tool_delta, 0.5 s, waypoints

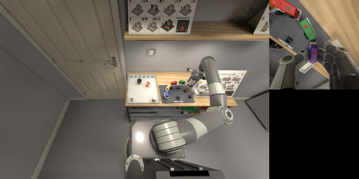R 573 738 561, 5 100 2, 73 -5 69, 20, tips 0 -22 176, 30 16 177, 0 21 178, -30 20 178. Base. Camera 896, 0 84 55, 100 0 0

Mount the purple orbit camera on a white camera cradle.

R500500501500500500517t500490500i500511501m500508500r500509500 B500500500
